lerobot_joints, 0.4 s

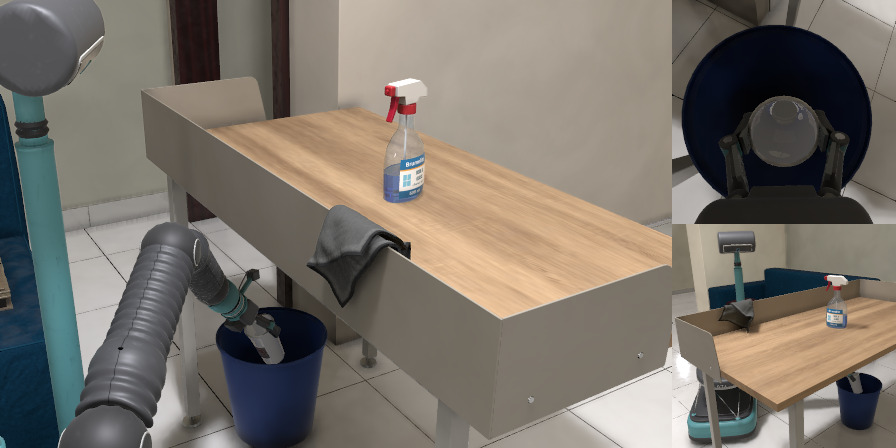R joints -93 68 65 -64 27 79, 116 834 303, 38 54 -75, 89 -43 15, 70. Torso joints 134. Camera 462 -866 1322, -9 92 -39, 99 10 1
{"j1.pos": -92.7, "j2.pos": 68.2, "j3.pos": 64.7, "j4.pos": -64.2, "j5.pos": 26.9, "j6.pos": 79.4, "grip.pos": 73, "t1.pos": 134.1}

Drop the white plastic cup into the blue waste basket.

{"j1.pos": -92.6, "j2.pos": 68.3, "j3.pos": 64.6, "j4.pos": -63.9, "j5.pos": 27.0, "j6.pos": 79.1, "grip.pos": 100, "t1.pos": 134.1}
